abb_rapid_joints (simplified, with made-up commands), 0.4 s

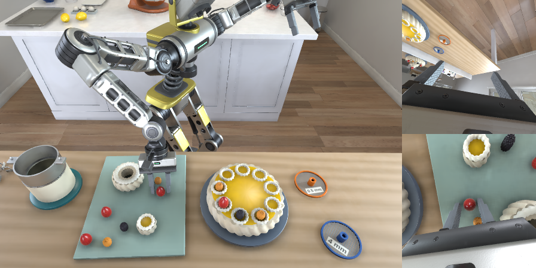R joints 19 122 -54 124 -107 42 83, 280 -533 36, 22 -31 -93, -80 -60 0, 38. L joints 125 38 -81 96 -82 85 -142, 481 105 385, 56 -26 -79, 42 91 0, 110. Torso joints 371. Camera 599 -831 692, -36 62 -70, 86 51 1
T_ROB_R: MoveAbsJ [19.1,122.2,-54.2,123.7,-107.4,42.0,83.2], v10, fine, tool0;
T_ROB_R: g_MoveTo 38.5;
T_ROB_L: MoveAbsJ [124.7,38.0,-81.3,96.1,-81.9,85.4,-141.7], v10, fine, tool0;
T_ROB_L: g_MoveTo 110.0;
Set_torso [371.5];

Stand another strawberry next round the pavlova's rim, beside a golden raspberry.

T_ROB_R: MoveAbsJ [19.0,121.8,-54.1,123.7,-107.7,42.5,84.0], v10, fine, tool0;
T_ROB_R: g_MoveTo 26.5;
